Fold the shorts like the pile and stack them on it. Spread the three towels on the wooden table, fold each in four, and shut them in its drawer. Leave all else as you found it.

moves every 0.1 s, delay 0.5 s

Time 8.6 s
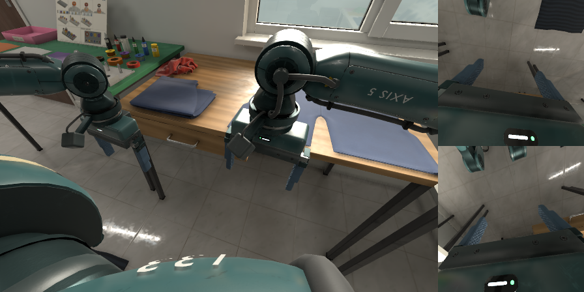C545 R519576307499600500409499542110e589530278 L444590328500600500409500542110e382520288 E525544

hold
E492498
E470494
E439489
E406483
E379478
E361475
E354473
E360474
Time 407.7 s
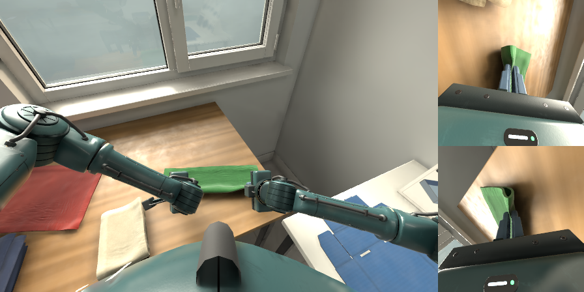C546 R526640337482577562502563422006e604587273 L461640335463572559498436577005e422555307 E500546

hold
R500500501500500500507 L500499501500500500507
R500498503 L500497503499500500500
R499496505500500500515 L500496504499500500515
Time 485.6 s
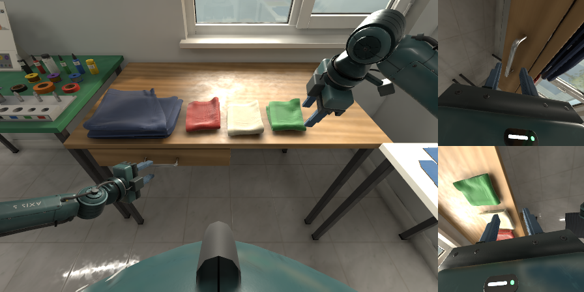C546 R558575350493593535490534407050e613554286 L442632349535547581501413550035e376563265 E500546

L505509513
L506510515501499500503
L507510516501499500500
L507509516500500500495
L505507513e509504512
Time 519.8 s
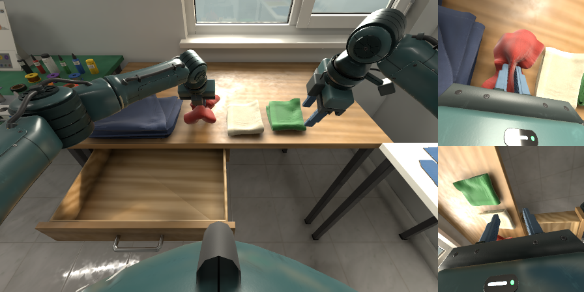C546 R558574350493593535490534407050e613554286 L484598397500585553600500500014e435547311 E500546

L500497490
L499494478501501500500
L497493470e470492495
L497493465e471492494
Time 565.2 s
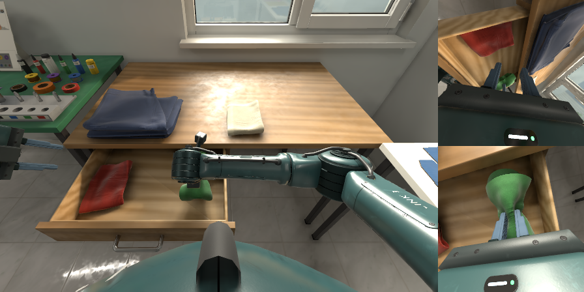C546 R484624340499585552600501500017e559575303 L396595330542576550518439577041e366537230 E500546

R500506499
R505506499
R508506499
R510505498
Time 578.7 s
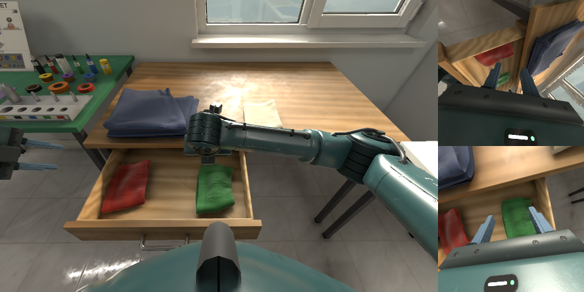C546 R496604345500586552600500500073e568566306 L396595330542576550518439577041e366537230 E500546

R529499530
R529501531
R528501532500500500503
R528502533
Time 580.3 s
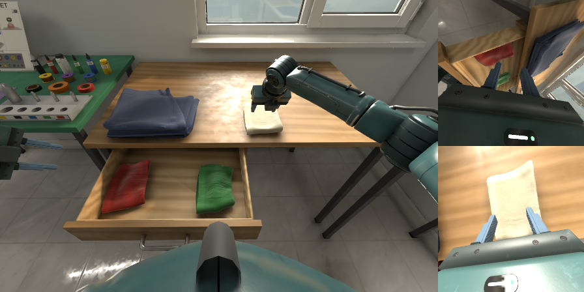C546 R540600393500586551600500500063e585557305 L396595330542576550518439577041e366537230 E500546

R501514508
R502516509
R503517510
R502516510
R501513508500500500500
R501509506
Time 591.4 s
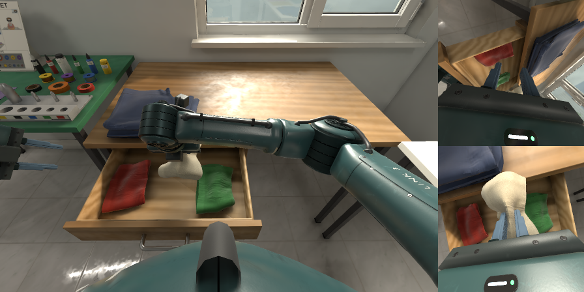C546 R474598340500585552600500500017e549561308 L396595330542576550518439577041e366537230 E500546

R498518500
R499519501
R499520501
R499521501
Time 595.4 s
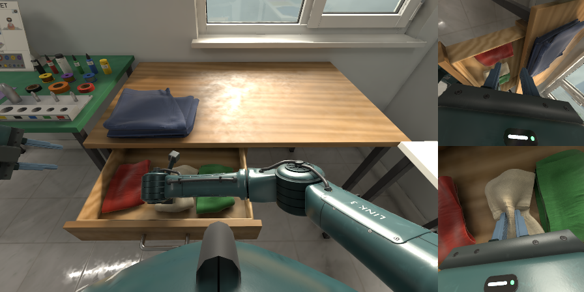C546 R465639336500585553600500500017e538579298 L396595330542576550518439577041e366537230 E500546

R497500500500500500513
R497501500
R497500500500500500507
R497500500
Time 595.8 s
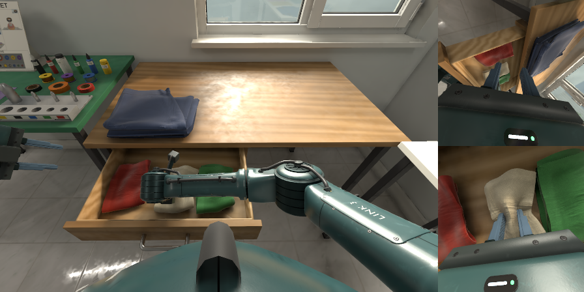C546 R465639336500585552600500500025e538578298 L396595330542576550518439577041e366537230 E500546

R497500500500500500507
R497500500
R497500500500500500507
R497500500
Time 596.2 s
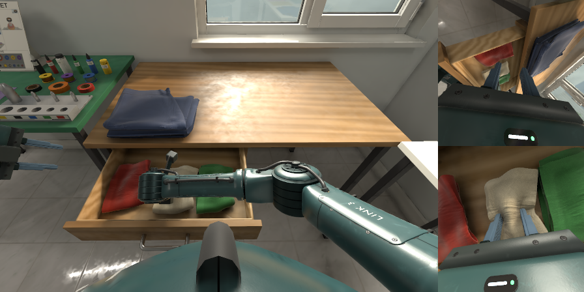C546 R463639336500585552600500500043e537578298 L396595330542576550518439577041e366537230 E500546

R497500500500500500507
R497500500
R497500500500500500507
R497500500
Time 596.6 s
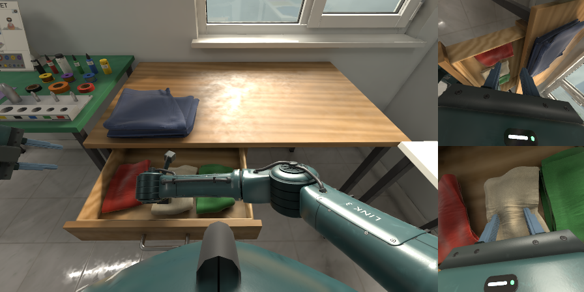C546 R462639336500585552600500500057e535578297 L396595330542576550518439577041e366537230 E500546

R498500500
R498500500
hold
hold
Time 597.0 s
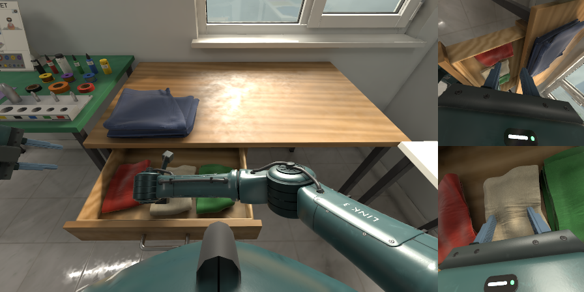C546 R461639336500585552600500499071e534578297 L396595330542576550518439577041e366537230 E500546

hold
hold
R500496499
R500491498
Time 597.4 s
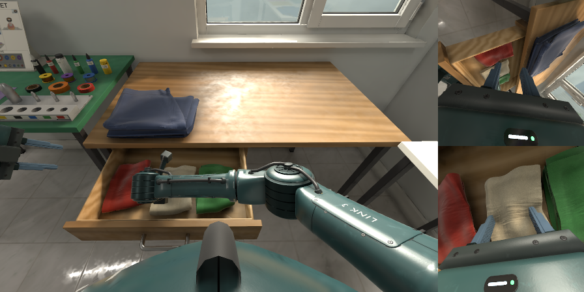C546 R460639336500585552600500500073e533578297 L396595330542576550518439577041e366537230 E500546

R500488499
R500487500
R500485499
R500483499
R501481500
R504479501
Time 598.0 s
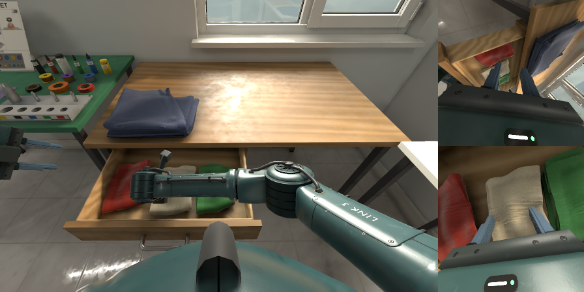C546 R460637336500585552600500500073e533577297 L396595330542576550518439577041e366537230 E500546

R507477500
R509475501
R511472501
R512473501
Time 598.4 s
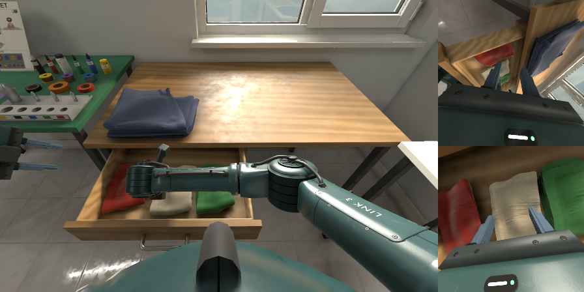C546 R460630335500585552600500500073e534575299 L396595330542576550518439577041e366537230 E500546

R508483501
hold
R500500500
hold
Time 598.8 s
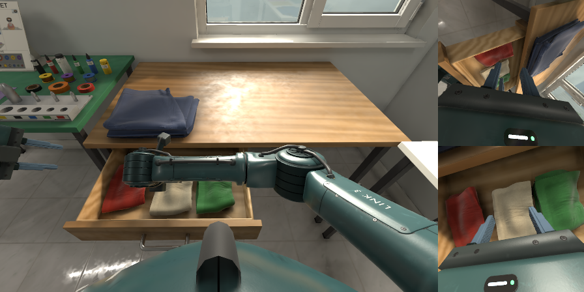C546 R462620335500585552600500500073e538571302 L396595330542576550518439577041e366537230 E500546

R502499500 L500500498500500500495
R512495499 L501503486502498500500
R523491499 L502506474503497500496
R529489498 L503508469504496500500
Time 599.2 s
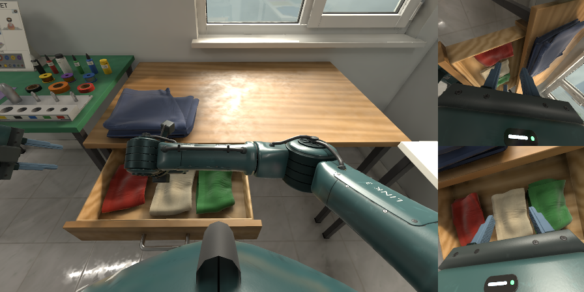C546 R466612336500585552600500500073e541568304 L396595330542576550518439577041e366537230 E500546

R530489498 L505509470504496500496
R531490499 L506510472503496500500
R531490499 L506510474503496500496
R531491498 L507511475504496500500
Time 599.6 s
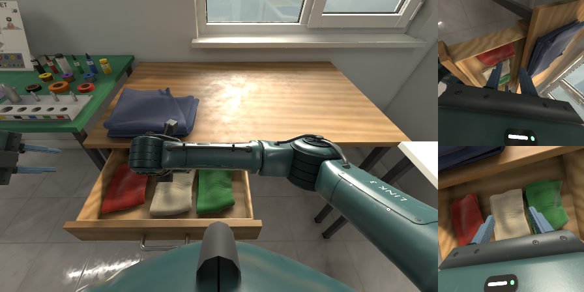C546 R470611335500585552600500500073e543568305 L396596326541575552517437576032e366537227 E500546

R532491498 L509512477504496500496
R533491498 L510513480503496501500
R534492498 L510513482503497500497
R534493498 L512514483503497500500
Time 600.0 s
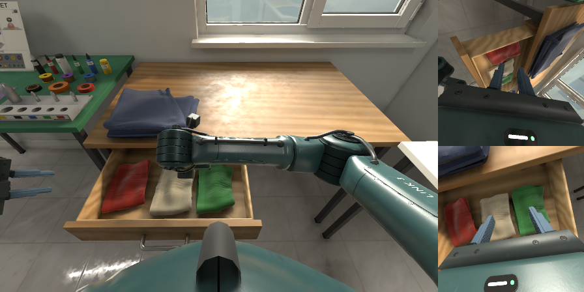C546 R483606335500585552600500500073e556567306 L399600313537572559512433573025e369532213 E500546

R533493498 L514514485503497500497
R528495499 L515512488e495477524
R522497499 L513511491502499500500e494479528
R519497499 L512511492
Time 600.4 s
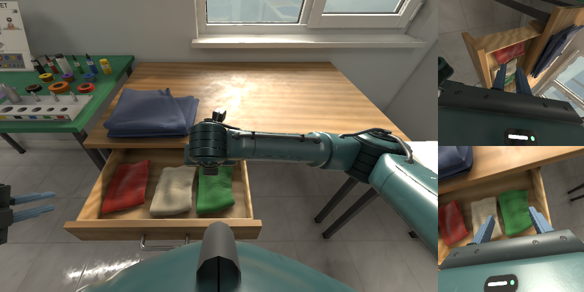C546 R498602334500585553600500500073e570566306 L403605304533568565508429570017e372529205 E500546

R522496499 L513512492501498500496
R529495499 L518516490502497500500
R536495498 L520519488503497500500
R538495498 L520519488502498500500
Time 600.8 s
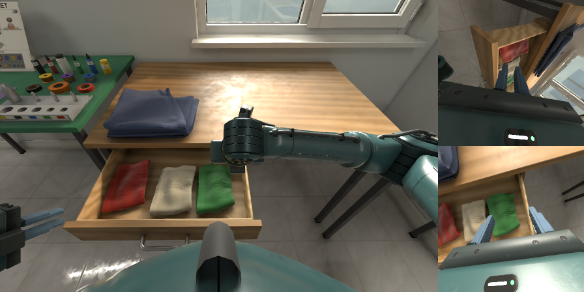C546 R511599333500585553600500500073e584564303 L408610297531565569505426567014e372522209 E500546

R539494498499500500500 L519519491502498500497
R540494498 L516519494503497500500
R540495497 L512518497502497500500
R541496497 L510517499
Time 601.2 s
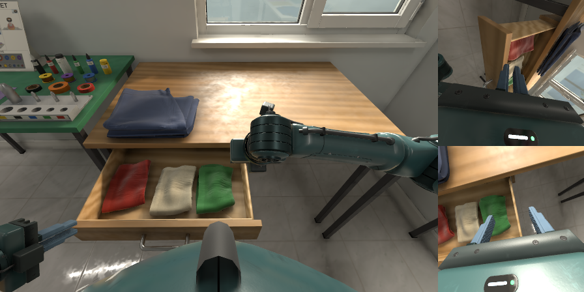C546 R523597332500585553600500500073e595562298 L415617293528563572503424565010e369521220 E500546

R541497498 L508516500
R542496498 L507515501
R543496498 L506514503
R543497498 L504514505
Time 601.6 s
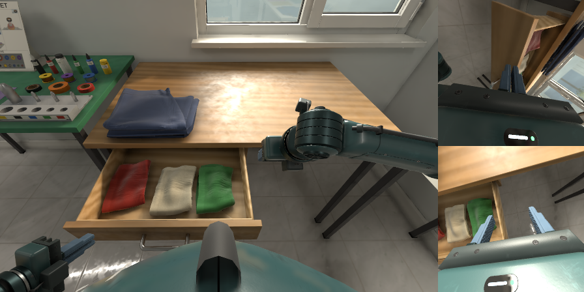C546 R540595331500585552600500500073e611558287 L423625290525561576500422562004e366532228 E500546

R537498497 L502512505
R520499498 L501506503
hold
hold
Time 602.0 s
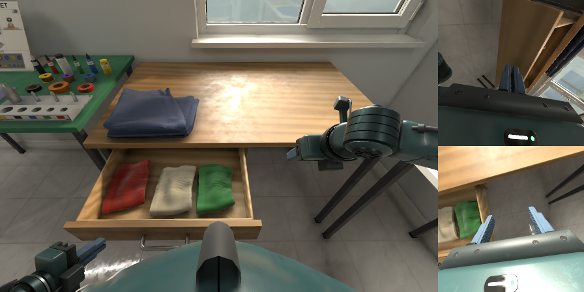C546 R559593330500585552600500500073e625552271 L426632290525560576500422562004e365541234 E500546

L500500504
L500500507
L500500507
L500500507
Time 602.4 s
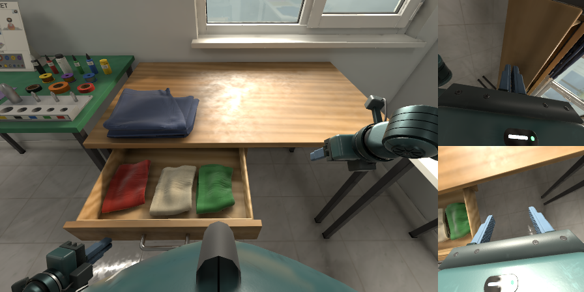C546 R571592329500585552600500500073e632546256 L427636292525561576500422562004e366546237 E500546

L500500507
L500500509501500499500
L500500511
L500500512500500500500
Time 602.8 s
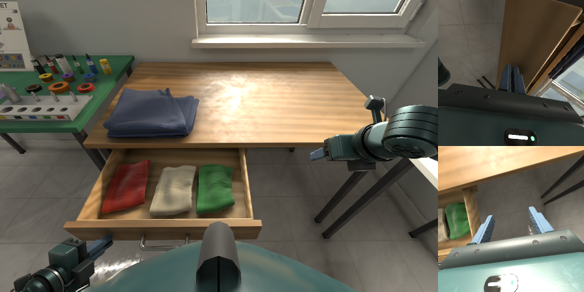C546 R571592329500585552600500500073e632547256 L427636293525561576500422562004e366546237 E500546

L500500513
L500500515
L500500518
L500499520
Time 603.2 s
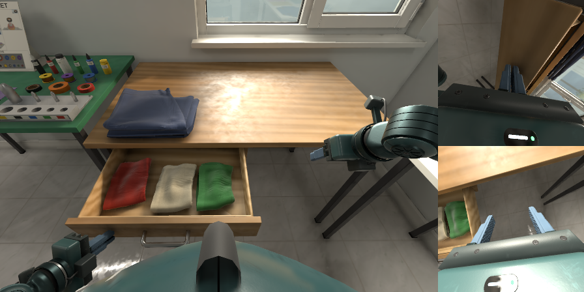C546 R571592330500585552600500500073e632547257 L427636297525560576500421562004e366547238 E500546

L500499522
L500499524
L500499525
L500499526
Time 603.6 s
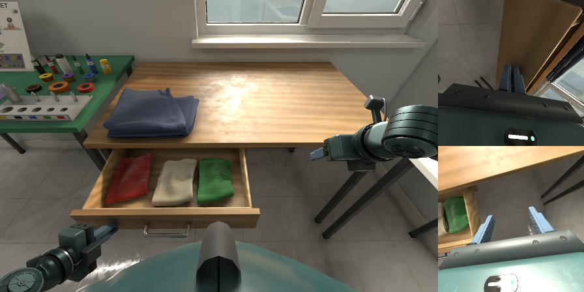C546 R571592330500585552600500500073e632547257 L427636303525560576500422562004e366548240 E500546

L500499526
L500499527
L500500526
L500500526e504504516
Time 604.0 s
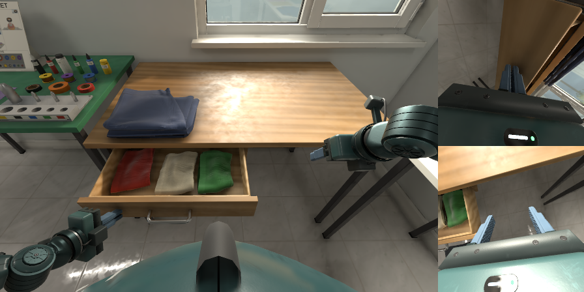C546 R571592330500585552600500500073e632547257 L427636313525560576500422562004e367550243 E500546

L500500526e504502517
L501500526e505502519
L501500524e505501518
L500499524e505498518
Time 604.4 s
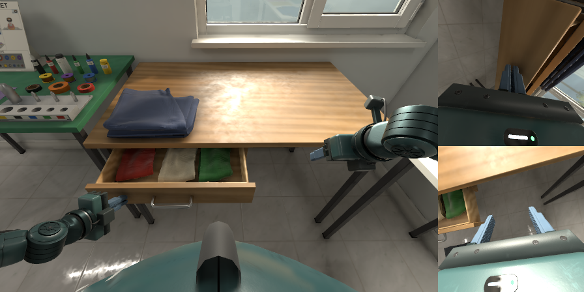C546 R571592330500585552600500500073e632547257 L427636324525560576500422562004e368553247 E500546

L500499523e506499518
L500499522e506497518
L501500520e506497517
L501500519e507496518
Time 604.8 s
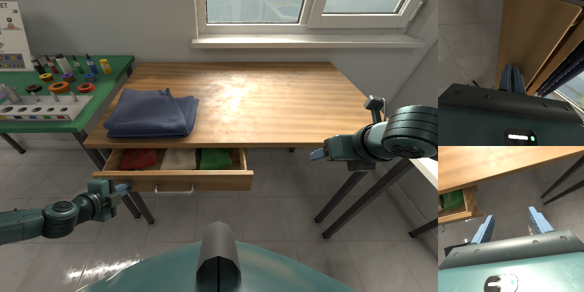C546 R571592330500585552600500500073e632546257 L427636336525560576500422562004e370555255 E500546

L501500516e506496515
L500500515e506496514
L500500514e506496513
L500500513e505498510
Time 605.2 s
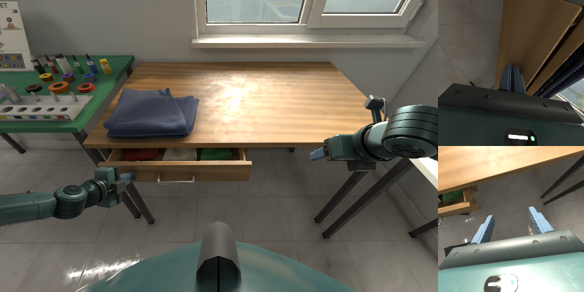C546 R571592330500585552600500500073e632547257 L427636346525560576500422562004e373554263 E500546

L501500511e505499509
L501500510e505498509
L501500510e505498509
L500500508e504498507
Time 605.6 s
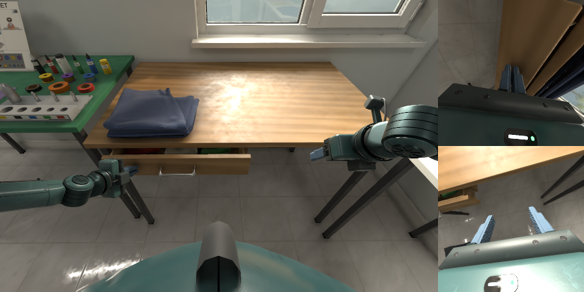C546 R571592330500585552600500500073e632547257 L427636353525560576500422562004e375552270 E500546

L500500505e503499505
L500500502
hold
hold
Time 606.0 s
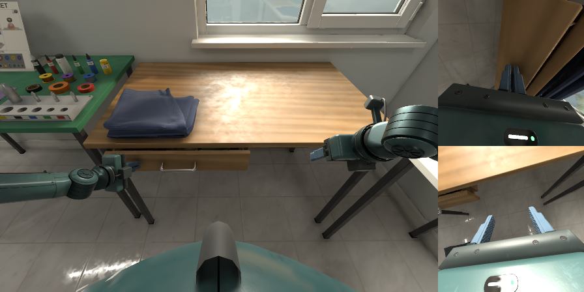C546 R571592330500585552600500500073e632547257 L427636358525560576500422562004e378551274 E500546

L500500501500500499500
L500500503500499499500
L500501504
L500501504
L500501504
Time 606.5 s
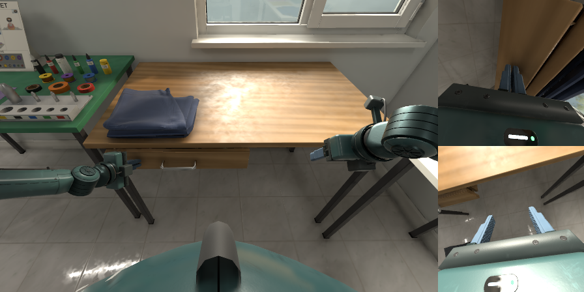C546 R571592330500585552600500500073e632547257 L427636359525560576501422562004e379551276 E500546

L500500504
L500500504
L500501504
L501501504e503498505
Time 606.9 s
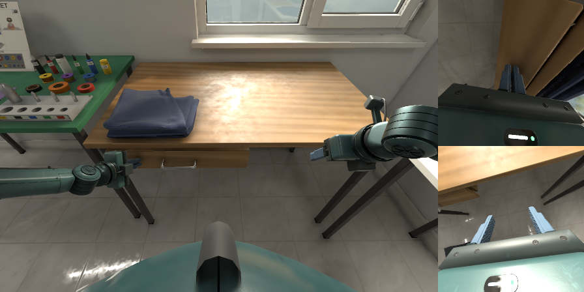C546 R571592330500585552600500500073e632547257 L427636361525560576499422562004e379551277 E500546

L501500504e504496507
L500500505e503497505
L500500505
L500500504
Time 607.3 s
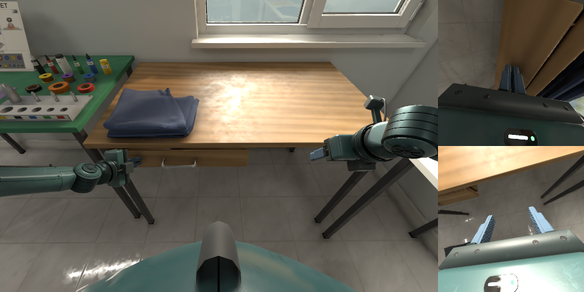C546 R571592330500585552600500500073e632547257 L427636362525560576499422562004e380551278 E500546

L500500504
L500500505
L500500500
hold
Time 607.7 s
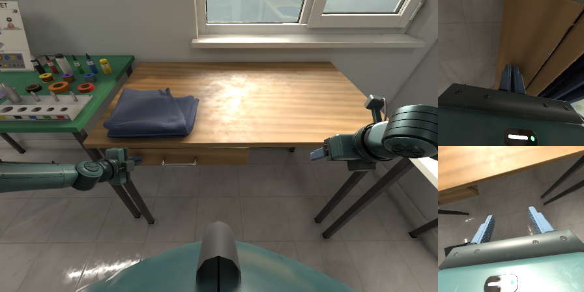C546 R571592330500585552600500500073e632547257 L427636364525560576499422562004e381550280 E500546

hold
hold
hold
hold
